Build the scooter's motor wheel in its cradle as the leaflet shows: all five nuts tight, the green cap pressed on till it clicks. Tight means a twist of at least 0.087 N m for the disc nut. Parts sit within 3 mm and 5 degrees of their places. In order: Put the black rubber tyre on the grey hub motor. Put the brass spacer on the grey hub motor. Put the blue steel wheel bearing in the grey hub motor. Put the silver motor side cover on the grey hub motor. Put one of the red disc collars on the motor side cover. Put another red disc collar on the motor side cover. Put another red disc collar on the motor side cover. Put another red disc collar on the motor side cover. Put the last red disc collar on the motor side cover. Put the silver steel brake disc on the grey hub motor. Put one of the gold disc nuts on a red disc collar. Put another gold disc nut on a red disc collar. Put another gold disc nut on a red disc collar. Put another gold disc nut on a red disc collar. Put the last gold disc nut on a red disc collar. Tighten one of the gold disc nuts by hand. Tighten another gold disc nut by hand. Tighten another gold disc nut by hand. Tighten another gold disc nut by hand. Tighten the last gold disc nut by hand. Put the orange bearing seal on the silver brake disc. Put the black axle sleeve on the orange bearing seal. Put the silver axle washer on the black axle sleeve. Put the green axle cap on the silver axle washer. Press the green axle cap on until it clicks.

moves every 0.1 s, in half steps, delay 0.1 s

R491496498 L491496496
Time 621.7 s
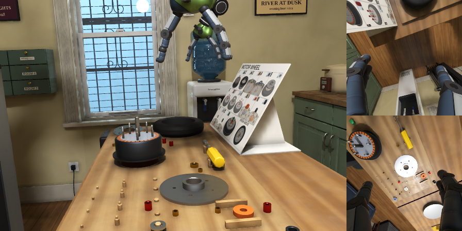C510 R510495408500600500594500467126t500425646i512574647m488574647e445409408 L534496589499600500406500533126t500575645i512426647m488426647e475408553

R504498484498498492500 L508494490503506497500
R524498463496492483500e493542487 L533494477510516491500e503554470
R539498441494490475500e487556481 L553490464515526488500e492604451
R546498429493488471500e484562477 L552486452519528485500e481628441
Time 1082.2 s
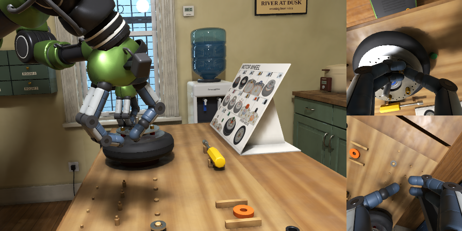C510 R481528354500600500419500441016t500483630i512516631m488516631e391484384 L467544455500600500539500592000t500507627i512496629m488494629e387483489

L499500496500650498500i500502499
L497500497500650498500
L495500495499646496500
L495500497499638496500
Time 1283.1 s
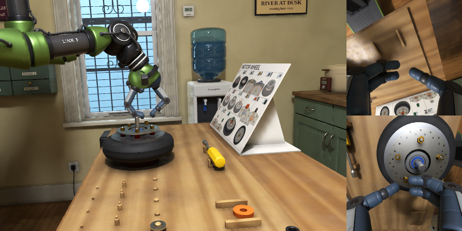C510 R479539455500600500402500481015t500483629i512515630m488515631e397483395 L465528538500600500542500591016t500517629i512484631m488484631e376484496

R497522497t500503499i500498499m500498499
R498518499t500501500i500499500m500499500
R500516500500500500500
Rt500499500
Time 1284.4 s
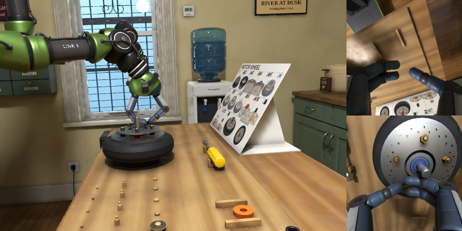C510 R479543455500600499402500481002t500489629i512508630m488508631e397483395 L465528538500600500542500591016t500517629i512484631m488484631e376484496

R498504499500508500500t500499500i500501500m500499500
R497504497500546500500t500502499i500500499m500499499
R497504497500590500500t500504497i500498498m500497497
R497502495500626500500t500506496i500496498m500496497
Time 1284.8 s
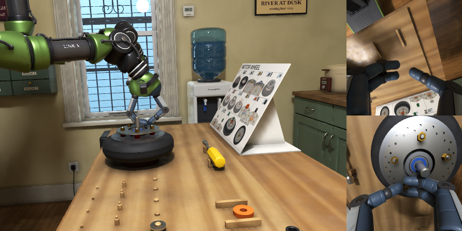C510 R479544455500600500400500501000t500491628i512507630m488507630e398483397 L465528538500600500542500591016t500517629i512484631m488484631e376484496

R497502495500644498500i500496498
R495500495500650498500t500506497m500496498
R495498495498650499500t500505498
R493498496498650499500
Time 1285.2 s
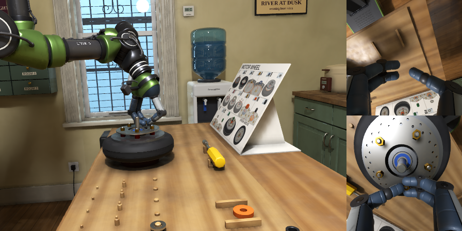C510 R479544454500600501431499573000t500492627i512505629m488504628e406480406 L465528538500600500542500591016t500517629i512484631m488484631e376484496

R493498498498642500500
R493498498496604501500
R494498500496560501500t500505498i500497499
hold
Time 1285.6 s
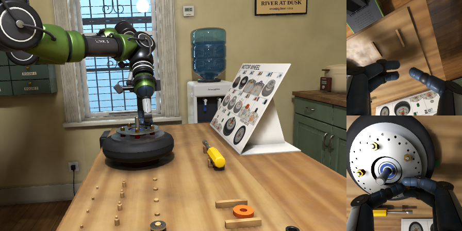C510 R479544454500600500488500599000t500492627i512505629m488504628e414476412 L465528538500600500542500591016t500517629i512484631m488484631e376484496

hold
hold
hold
R496496501t500504498i500498499m500499500
R496492501500492500500t500500499i500502500m500503501
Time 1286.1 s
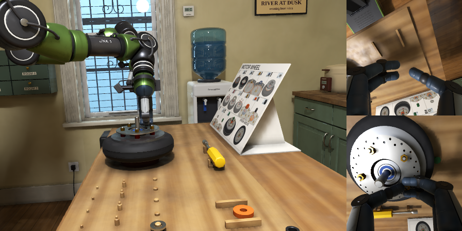C510 R479544454500600499491501600000t500492627i512505629m488504628e415476413 L465528538500600500542500591016t500517629i512484631m488484631e376484496

R499492502502454500500t500496501i500506501m500507502
R499494502502408500500t500494502i500507501m500508502
R499494502500372500500t500495502i500506501m500508501
R500496500500356498500i500504501m500504501
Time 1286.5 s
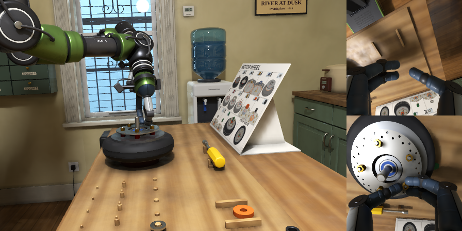C510 R479543455499600501454499589008t500487629i512512630m488512630e410478409 L465528539500600500542500591016t500517629i512484631m488484631e376484496

R500498498500352498500t500499500i500501500m500501500
R501498498500352498500
R500498500500352498500
R500498500501360498500
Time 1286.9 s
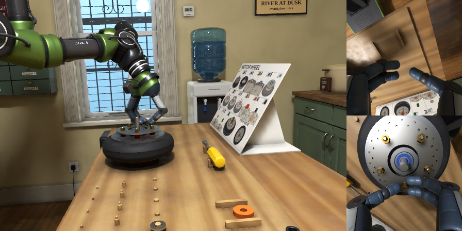C510 R479543455498600499403499526010t500486629i512513630m488513631e401482400 L465528538500600500542500591016t500517629i512484631m488484631e376484496

R500498500501398496500
R502496500503442495500
hold
hold
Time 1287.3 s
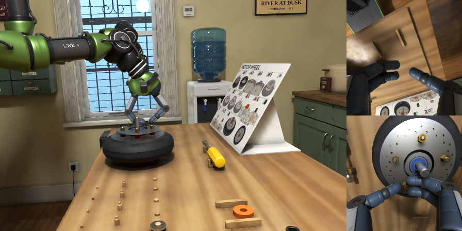C510 R479543455501600499402500482010t500486629i512513630m488513631e397483395 L465528538500600500542500591016t500517629i512484631m488484631e376484496

hold
hold
R498502499t500505500i500495500m500495500
hold
R498504499t500505500i500495500m500495500
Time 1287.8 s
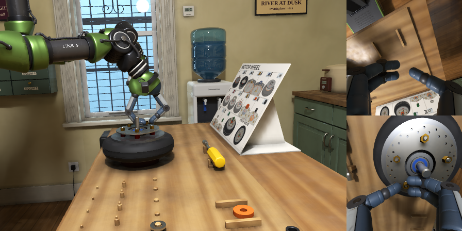C510 R479543455501600500402501481005t500488629i512511630m488511631e397483395 L465528538500600500542500591016t500517629i512484631m488484631e376484496

Rt500499500i500495500m500495500
R498504499t500502499i500499499m500499499
R498504499500508500500t500504497i500498498m500498498
R497504497500546502500t500507496i500497497m500497497
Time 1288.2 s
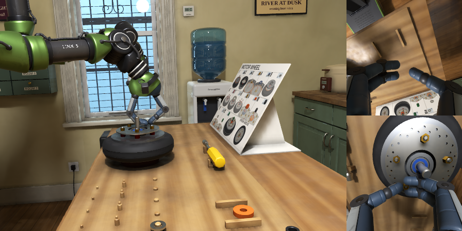C510 R479543455501600500402501481000t500490629i512508630m488507630e397483395 L465528538500600500542500591016t500517629i512484631m488484631e376484496

R497502497500590502500t500507496i500496498
R497502495500626500500i500496498m500496498
R495500495498644499500
R495500495498650499500
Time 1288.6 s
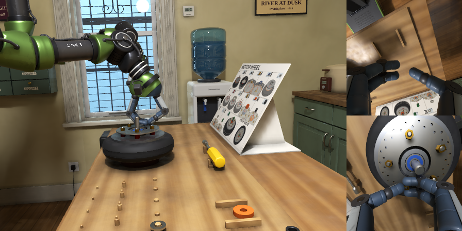C510 R479544455499600501404499529000t500492627i512506629m488506629e402482401 L465528538500600500542500591016t500517629i512484631m488484631e376484496

R493500498498650499500
R493500498498650499500
R493500498498642499500
R493498498498604500500
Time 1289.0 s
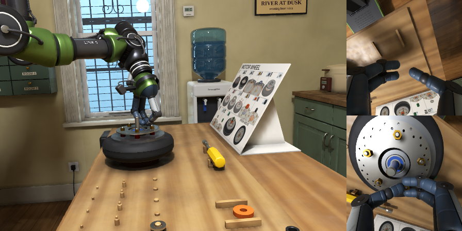C510 R479544454500600501457499590000t500492627i512505629m488505629e411478410 L465528538500600500542500591016t500517629i512484631m488484631e376484496

R496498499
R496498501498524500500
hold
hold
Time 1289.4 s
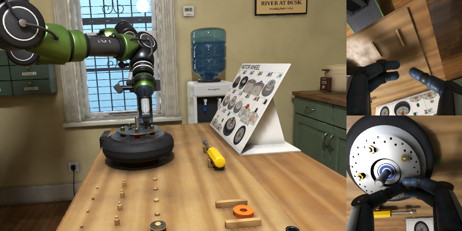C510 R479544454500600500491500600000t500493627i512505629m488505629e414476413 L465528538500600500542500591016t500517629i512484631m488484631e376484496

hold
hold
R498496500i500498499m500498499
R498492500500492500500t500501500i500502501m500502501
R499492502500454500500t500496502i500506502m500506502
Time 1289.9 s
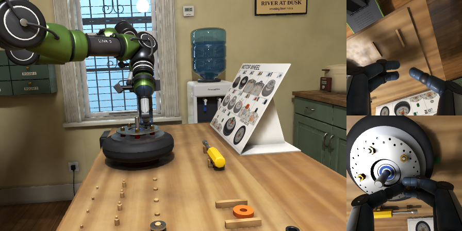C510 R479544454500600500491500600000t500492628i512506629m488506629e414476413 L465528538500600500542500591016t500517629i512484631m488484631e376484496

R499492502500408500500t500494502i500507502m500507502
R500496502500372500500t500495501i500506501m500506501
R500498500500358500500t500496500i500503500m500503500
R501498498500354500500i500501500
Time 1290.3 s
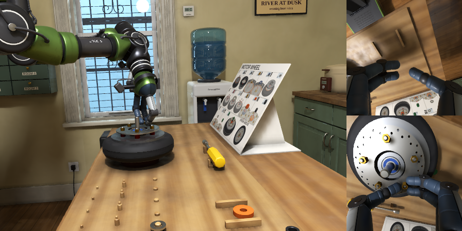C510 R479543455499600500437499578010t500486630i512513631m488512631e407480407 L465528538500600500542500591016t500517629i512484631m488484631e376484496

R500498498500352498500t500500499
R500498500501350498500t500501500
R500498500501358498500
R502496500503398495500
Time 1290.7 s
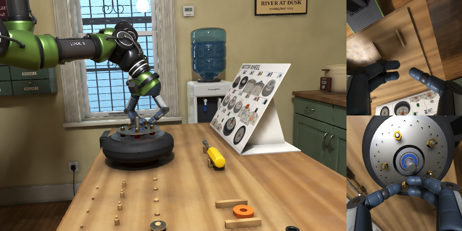C510 R479543455498600499400498506010t500486629i512513631m488513631e399483398 L465528538500600500542500591016t500517629i512484631m488484631e376484496

R502496500503444495500
hold
hold
hold
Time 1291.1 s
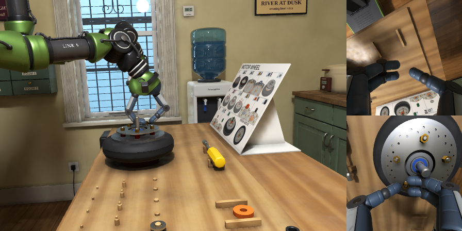C510 R479543455501600500402500481010t500486630i512513631m488513631e397483395 L465528538500600500542500591016t500517629i512484631m488484631e376484496

hold
R498502499t500505500i500495500m500495500
hold
R497504497t500505500i500495500m500495500
Rt500501500i500495500m500495500
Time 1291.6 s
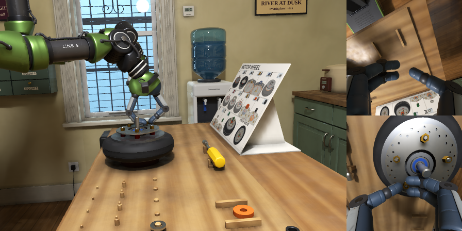C510 R479543455501600500402501481002t500490630i512509631m488509631e397483395 L465528538500600500542500591016t500517629i512484631m488484631e376484496

R498504499t500502499i500499499m500499499
R498504499500508500500t500504497i500498498m500498498
R497504497500546502500t500507496i500497497m500496497
R497504495500590502500t500507495i500496497m500495497
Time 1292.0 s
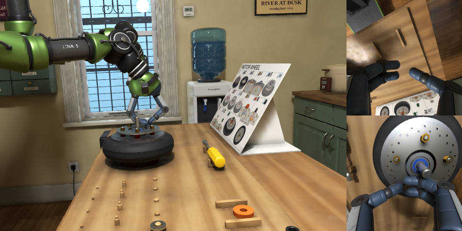C510 R479543455501600500401501484000t500491629i512507630m488507630e397483395 L465528538500600500542500591016t500517629i512484631m488484631e376484496

R495502495500626500500t500507496i500496498
R495502495498644499500
R493500496498650499500
R491500496498650499500
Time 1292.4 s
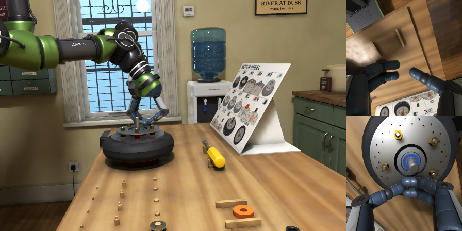C510 R480544454499600501412499548000t500493627i512505628m488504628e404481403 L465528538500600500542500591016t500517629i512484631m488484631e376484496

R491498498498650499500
R492498500498642500500
R494498500498604500500
R494498501
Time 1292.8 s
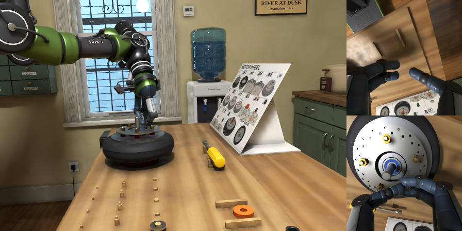C510 R479544454500600501475499597000t500493627i512504628m488504628e413477411 L465528538500600500542500591016t500517629i512484631m488484631e376484496

R496498501498524500500
R497498503498508500500
Ri500498499
hold
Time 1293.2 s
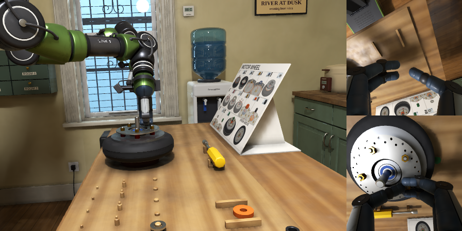C510 R479544453500600500491500600000t500493627i512504628m488504628e415476413 L465528538500600500542500591016t500517629i512484631m488484631e376484496

hold
R497494503t500504498i500499500m500499500
R497492503500492500500t500499500i500503501m500503501
R497492505500452500500t500495502i500507502m500507502
R499494504500408500500t500494502i500508502m500508502
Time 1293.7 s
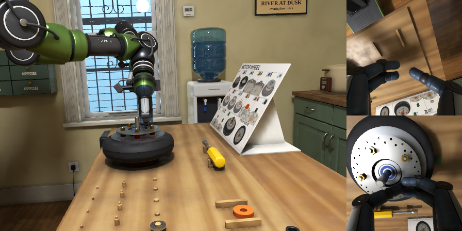C510 R479543454500600500489500599000t500492628i512506629m488505629e414476412 L465528538500600500542500591016t500517629i512484631m488484631e376484496

R499496504500372500500t500494502i500507502m500508502
R500496500500358500500t500496501i500505501m500506501
R500496498500352498500t500499500i500501500m500502500
R501498498501350498500
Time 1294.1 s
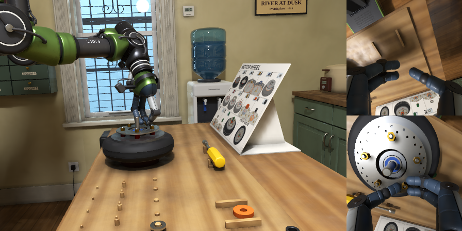C510 R479543455499600500430499571011t500486630i512513631m488514631e405481405 L465528539500600500542500591016t500517629i512484631m488484631e376484496

R500498500501350498500m500499500
R502498501501358498500
R502496501501398496500m500499500
R502496501503444495500
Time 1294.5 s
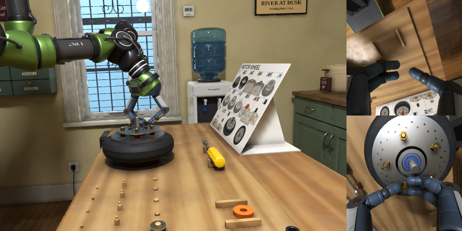C510 R479543455498600499400498497010t500486630i512513631m488513631e398483396 L465528538500600500542500591016t500517629i512484631m488484631e376484496

hold
hold
hold
hold
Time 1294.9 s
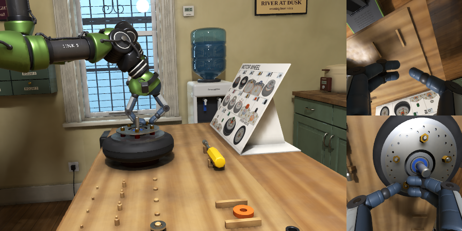C510 R479543455500600500402500481010t500486630i512513631m488513631e397483395 L465528538500600500542500591016t500517629i512484631m488484631e376484496

R497500497500500500500t500505500i500495500m500495500
R497502497
Rt500505500i500495500m500495500
R498504499t500501500i500495500m500495500
Rt500502498i500499499m500499499
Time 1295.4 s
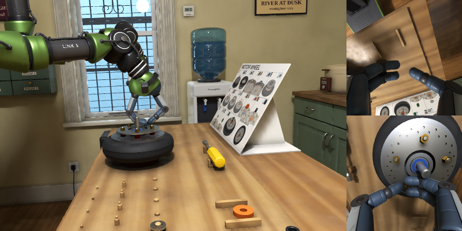C510 R479543455500600500402500481001t500490630i512508631m488508631e397483395 L465528538500600500542500591016t500517629i512484631m488484631e376484496

R498504499500506500500t500504497i500498498m500498498
R497504497500546500500t500507496i500497497m500497497
R497502495500590500500t500507496i500496498m500496498
R497502495500626500500i500496498m500496498
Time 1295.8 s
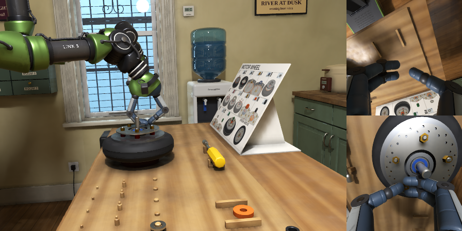C510 R479544455500600500400500493000t500492628i512506629m488507629e398483397 L465528538500600500542500591016t500517629i512484631m488484631e376484496

R495502495500644500500
R495500495500650498500
R493500496498650499500
R493500496498650499500
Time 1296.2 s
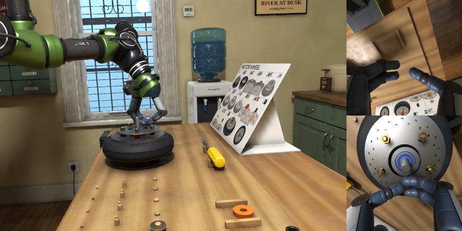C510 R479544454500600501424499565000t500493627i512505629m488506629e406480405 L465528538500600500542500591016t500517629i512484631m488484631e376484496

R493500498498642500500
R495498497496604501500
R496498499496558501500
hold
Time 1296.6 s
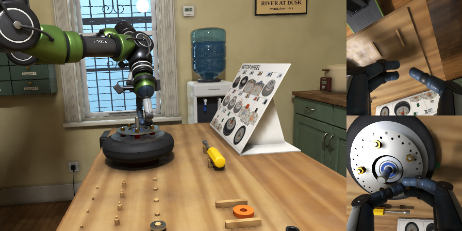C510 R479544454500600500485500599000t500493627i512505629m488506629e414476412 L465528538500600500542500591016t500517629i512484631m488484631e376484496

hold
R498500500500502500500
hold
hold
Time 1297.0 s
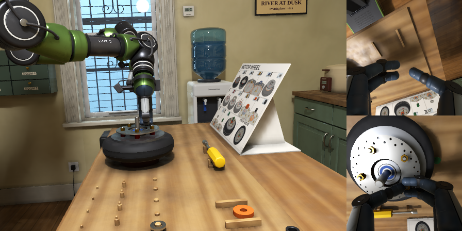C510 R479544454500600500491501600000t500493627i512505629m488506629e415476413 L465528538500600500542500591016t500517629i512484631m488484631e376484496

R498496500i500498499
R498492500500492500500t500500499i500502501m500501500
R498492500500454500500t500495501i500506501m500505501
R499494502500410500500t500494502i500507501m500506501
R500496500500374500500t500495502i500506501m500506501
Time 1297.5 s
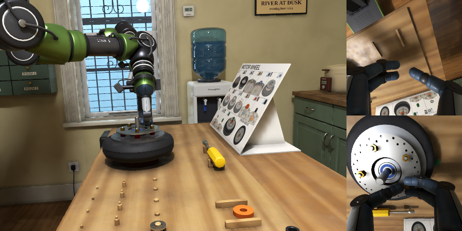C510 R479543454500600500471500596004t500489629i512510630m488510630e412477411 L465528538500600500542500591016t500517629i512484631m488484631e376484496

R500496500500358500500t500497501m500503501
R500498498500352500500t500499500i500501500m500501500
R500498500501352498500
R500498500501352498500
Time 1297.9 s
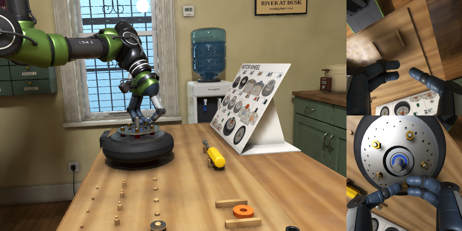C510 R479543455498600499411499545009t500486629i512513630m488512631e403482402 L465528538500600500542500591016t500517629i512484631m488484631e376484496

R502498500501360498500
R502496500501398496500
R502496500503442495500
R500498500
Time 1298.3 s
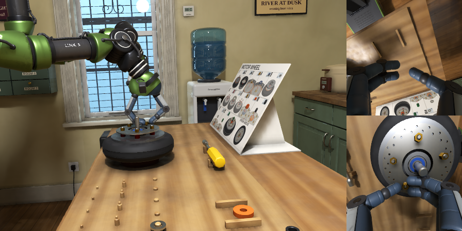C510 R479543455500600499401500484009t500486629i512513630m488512630e397483395 L465528538500600500542500591016t500517629i512484631m488484631e376484496

hold
hold
hold
R498500499t500505500i500495500m500495500
R498502499
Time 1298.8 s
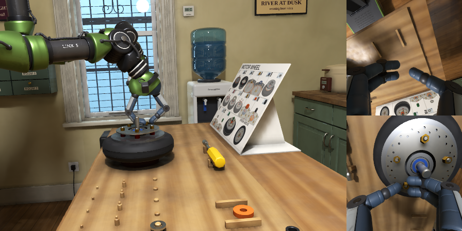C510 R479543455501600500402501481009t500486629i512512630m488512630e397483395 L465528538500600500542500591016t500517629i512484631m488484631e376484496

Rt500505500i500495500m500495500
R498504499t500499500i500495500m500500499
Rt500501499i500499500m500499499
R498504499500508502500t500504497i500498498m500497498
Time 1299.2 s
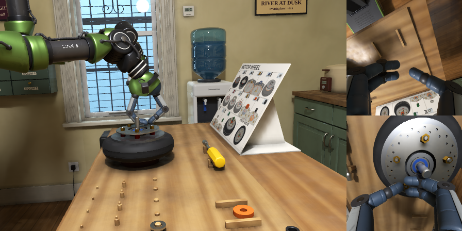C510 R479543455501600500402501481001t500490630i512507631m488509630e397483395 L465528538500600500542500591016t500517629i512484631m488484631e376484496

R497504497500546502500t500507496i500497497m500495498
R497504497500592502500t500508496m500495498
R495502495500626500500
R495500495498644499500i500498499m500497499
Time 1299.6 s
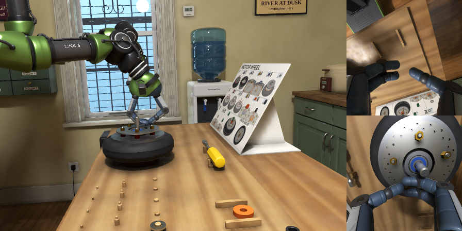C510 R480544455499600500400499510000t500492628i512505628m488506629e400483398 L465528538500600500542500591016t500517629i512484631m488484631e376484496

R493500496498648499500
R493500496498650499500
R491500498498650499500
R491500498498642499500
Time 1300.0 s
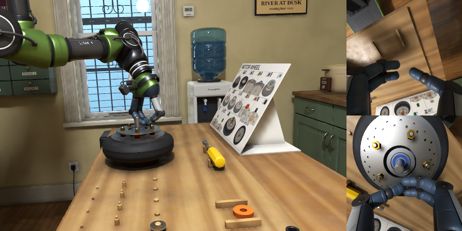C510 R479544454500600501439499579000t500493627i512505628m488505629e409479408 L465528538500600500542500591016t500517629i512484631m488484631e376484496

R494498500496604501500
hold
R496498501498524500500
hold
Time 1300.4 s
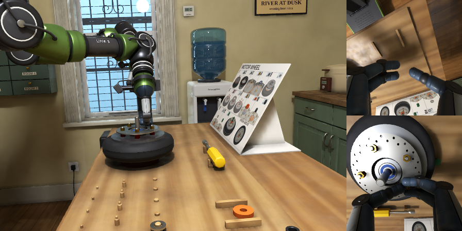C510 R479544454500600500489500599000t500493627i512505628m488505629e414476412 L465528538500600500542500591016t500517629i512484631m488484631e376484496

R496500501500502500500
hold
R497498503t500504498
R497494503t500500499i500502501m500501500
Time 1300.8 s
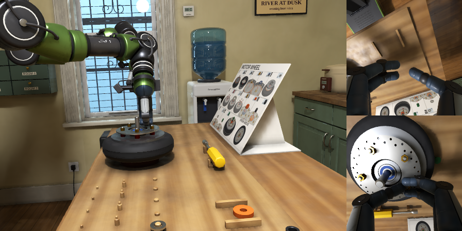C510 R479544454500600500491500600000t500493628i512505628m488505629e414476413 L465528538500600500542500591016t500517629i512484631m488484631e376484496

R499492502500474500500t500495501i500506502m500506501
R499492502500430500500t500494502i500508502m500507501
R500494502500388500500t500494502i500508502m500507501
R500496500500364500500t500497501i500506501m500505501
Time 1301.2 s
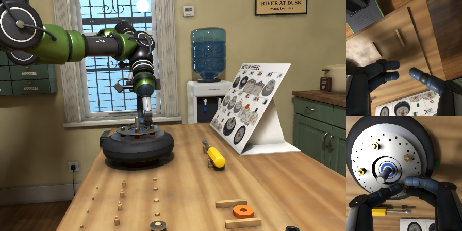C510 R479543454500600500463500593007t500487629i512512630m488512630e411478410 L465528538500600500542500591016t500517629i512484631m488484631e376484496

R500498498500356500500i500502500m500501500
R501498498500352498500i500499500
R500498500501352498500m500499500
R500498500501350498500
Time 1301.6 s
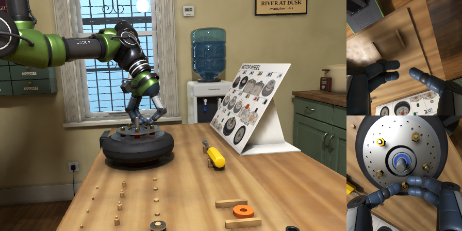C510 R479543455498600499407499536010t500486630i512513631m488513630e402482401 L465528538500600500542500591016t500517629i512484631m488484631e376484496

R500498502501376498500
R502496501503420495500
hold
hold
